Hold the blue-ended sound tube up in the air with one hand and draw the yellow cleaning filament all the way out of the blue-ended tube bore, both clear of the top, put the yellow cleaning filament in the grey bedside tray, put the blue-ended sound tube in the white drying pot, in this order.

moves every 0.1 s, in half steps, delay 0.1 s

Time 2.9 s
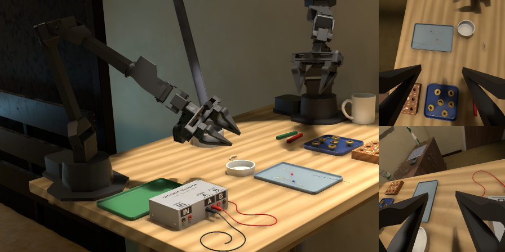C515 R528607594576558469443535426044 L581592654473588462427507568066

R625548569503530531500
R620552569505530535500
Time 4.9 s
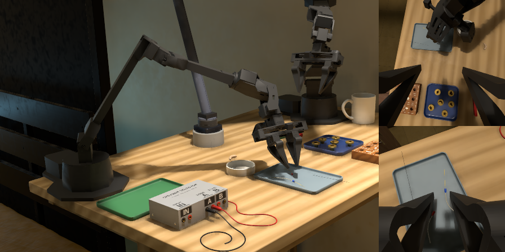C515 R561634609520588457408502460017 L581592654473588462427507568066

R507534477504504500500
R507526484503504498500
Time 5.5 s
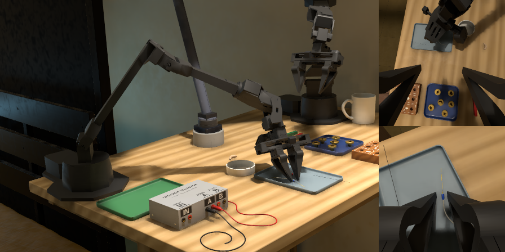C515 R561640606519589459407502462017 L581592654473588462427507568066

hold
hold
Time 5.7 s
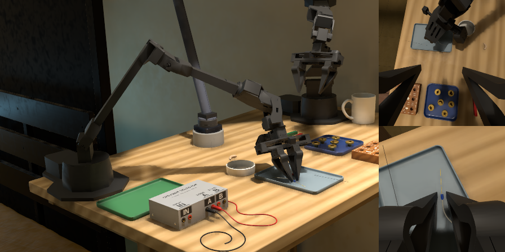C515 R561640606519589458407502462009 L581592654473588462427507568066

hold
R499504498
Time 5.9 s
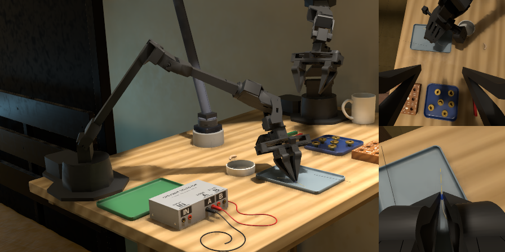C515 R562640606519589458407502462003 L581592654473588462427507568066

R503480501501500497500
R507450503501500494500
R507424512499496494500
R505400520497490495500
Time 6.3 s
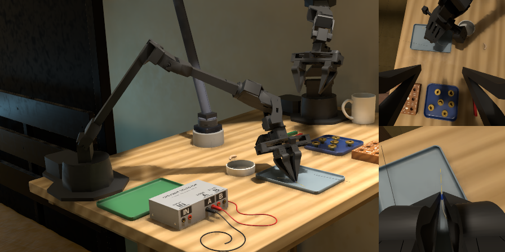C515 R561640606518589458407501462003 L581592654473588462427507568066

R505384527492480498500
R500382531487468501500
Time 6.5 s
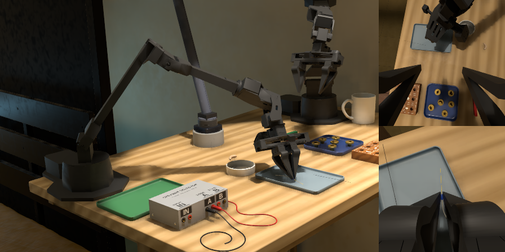C515 R560637607517589458408498460003 L581592654473588462427507568066

R494388532484462505500
R489394535483458506500
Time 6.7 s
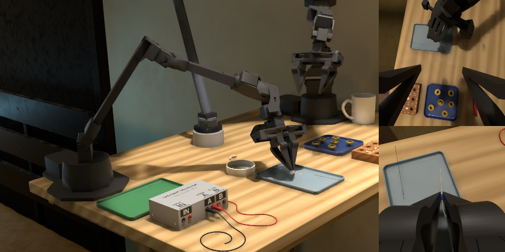C515 R560632609518588456412494452003 L581592654473588462427507568066

R484400538481456507500
R484408538482456509500 L499484498497500502478
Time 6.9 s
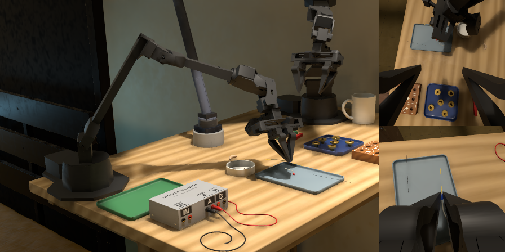C515 R558628612519587454419488443003 L581592654473588462427507568066

R485414537482456509500 L498484492495506503500
R486418534482456509500 L496484482493512504500
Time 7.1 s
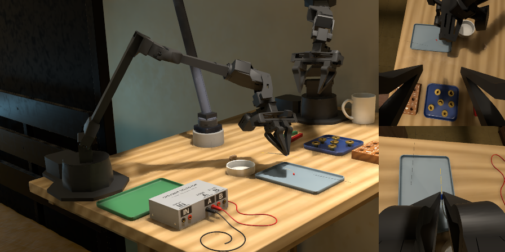C515 R557624615520586453427481434003 L581592654473588462427507568056

R487422532482456509500 L491488466490526506500
R486426530482454509500 L487494452488536507500
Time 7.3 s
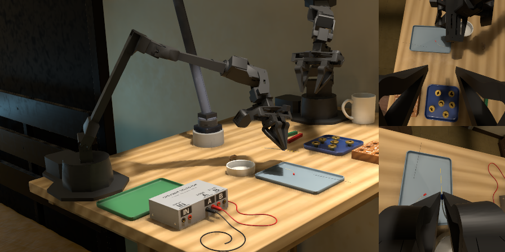C515 R556622617522584451436474427003 L581592653471588462430507571044

R487432529482456509500 L482500441489544509500
R487436529481456507500 L479504435489546509500
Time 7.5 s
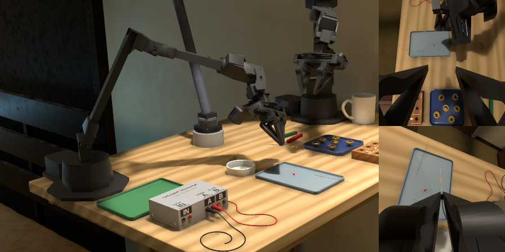C515 R554619619523583450447467421003 L579592650465586463438508578044

R489438528481456507500 L475508433490548511500
R492440526481454507500 L473508432488550512500
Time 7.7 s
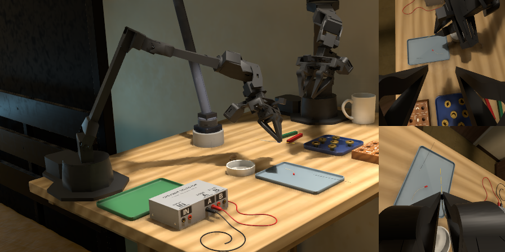C515 R553618621525582448458461418003 L578594645459585467449509585044

R496440524484454508500 L469510434488550512500
R496442521484454508500 L468510437487550510500
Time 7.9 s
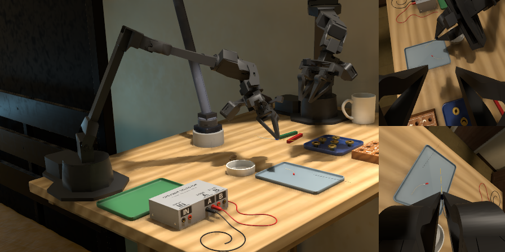C515 R552617623528580447471455416003 L576595641453583471461510592044

R497444518484456508500 L466514441487550510500
R495448515484458505500 L463516448487550510500
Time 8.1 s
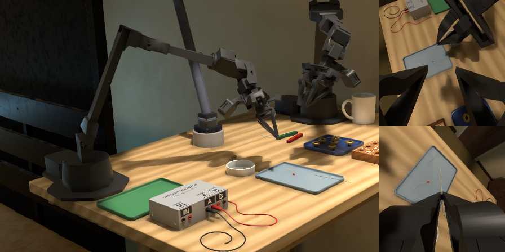C515 R552615625530579447483450415003 L573597636447581476474511596044

R497450511488464503500 L460520454489546509500
R500452507490472499500 L460522461491540508500
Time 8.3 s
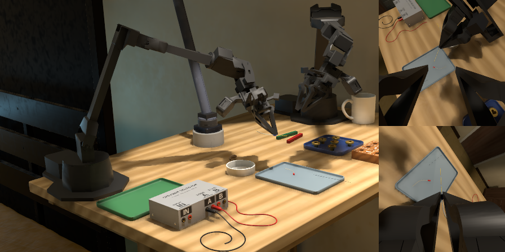C515 R551615626533578447495446416003 L570600632443580481487513598044

R500454504495482496500 L465518470493528507500
L470510478494518506500
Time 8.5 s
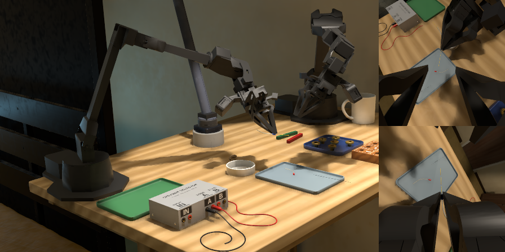C515 R551614626535578447503443418003 L567603629439578487498515599044

L478500488
L486490492
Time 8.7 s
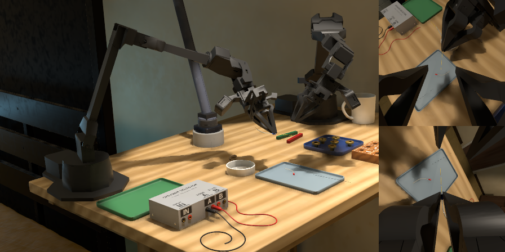C515 R551614626535578448504443418003 L566605628438578489501515599044

hold
hold
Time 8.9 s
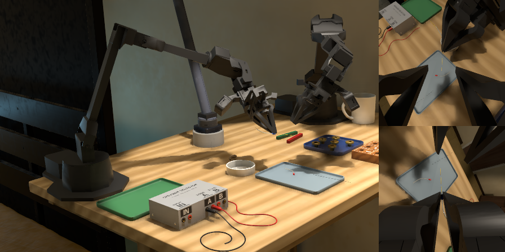C515 R551614626535578448505443418003 L566606628438578489501515599044

L492490498497502502473
L490500499498502504500
L483512499
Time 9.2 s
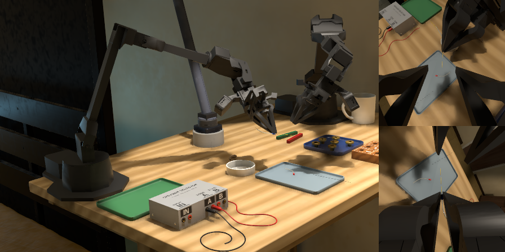C515 R551614626535578448505443418003 L565606628438578489501515599040

L477524497
L471534499
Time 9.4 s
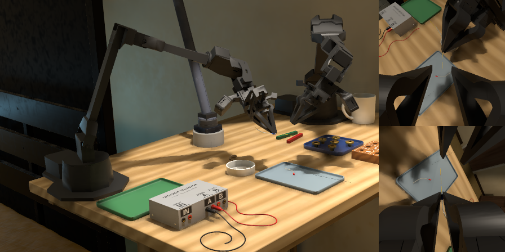C515 R551614626535578448505443418003 L565606628437577489502515599026

L468536498498502504500
L469534496
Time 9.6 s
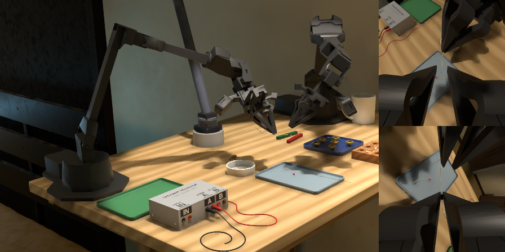C515 R551614626535578448505443418003 L563609628437577489502515599017

R504458502 L472528496
L476520496
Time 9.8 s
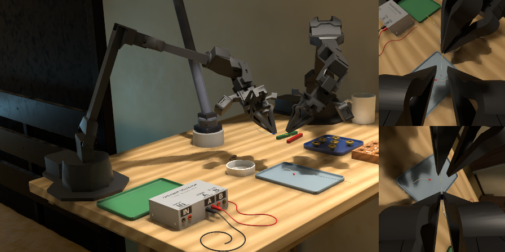C515 R551614626535578448505443418003 L561613627437577489502516599017

L480510498
L486502499
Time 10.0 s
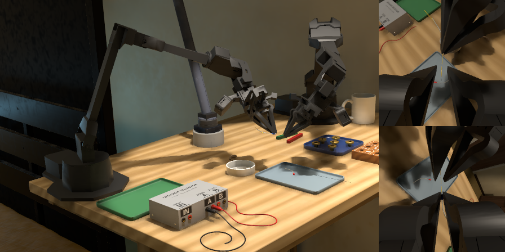C515 R551614626535578448505443418003 L560615627437577489502515599017

hold
hold
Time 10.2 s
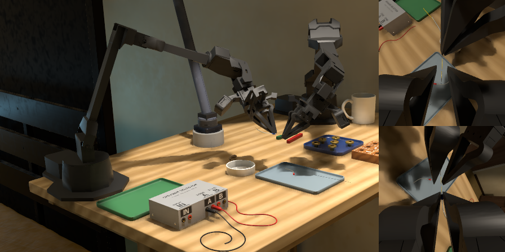C515 R551614626535578448505443418003 L559616627437577489502516599017

L494494501499500503483
hold
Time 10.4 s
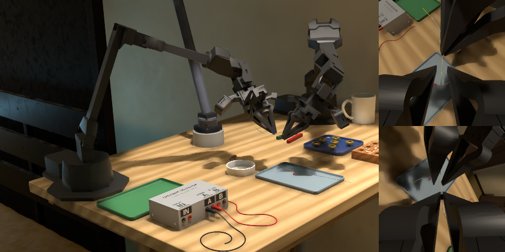C515 R551614626535578448505443418003 L559616627437577489502516599017

hold
hold
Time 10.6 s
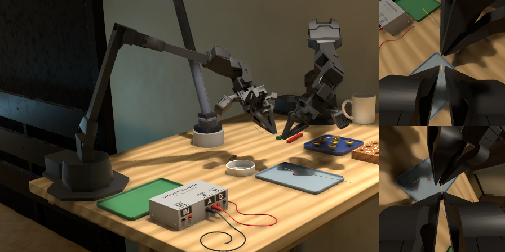C515 R551614626535578448505443418003 L558616627436576490502515599004

L497492499
L502490499
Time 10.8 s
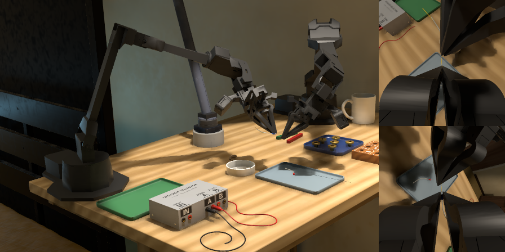C515 R551614626535578448505443418003 L558616627436576490502515599000

L511486498
L518478498497500502500
L527474498
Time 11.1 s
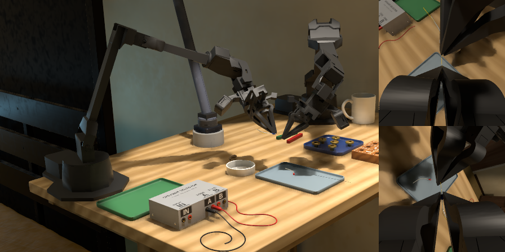C515 R551614626535578448505443418003 L559616627436576490502515599000

L537472496494500501500
L546472498
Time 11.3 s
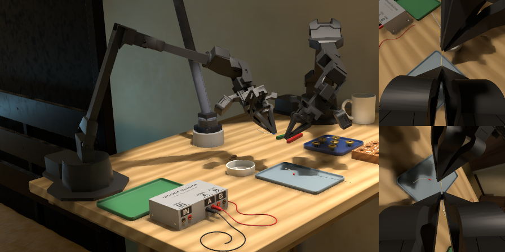C515 R551614626535578448505443418003 L561617627436576490502515599000

L556476496
L567482494
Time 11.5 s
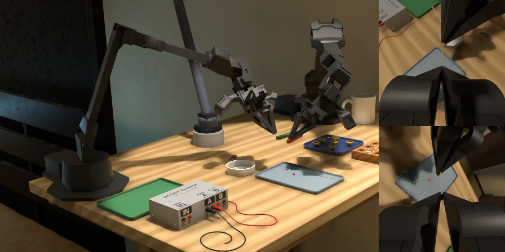C515 R551614626535578448505443418003 L564617627436576490503515599000

L574492494497500502500
L573500497499500503500
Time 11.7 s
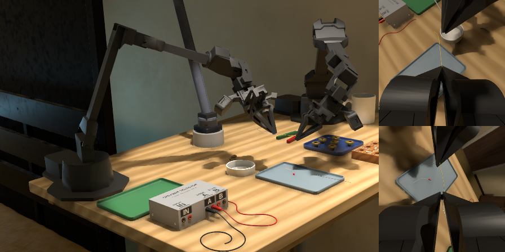C515 R551614626535578448505443418003 L569618626436576490503515599000

L567502499
L559502497498500501500
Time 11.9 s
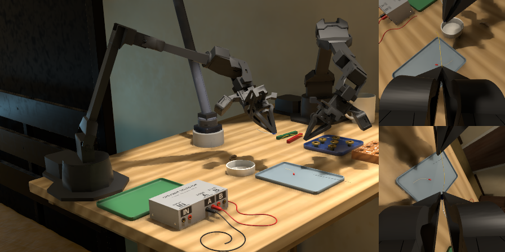C515 R551614626535578448505443418003 L574618626436576490503516599000

L546500495
L534496493
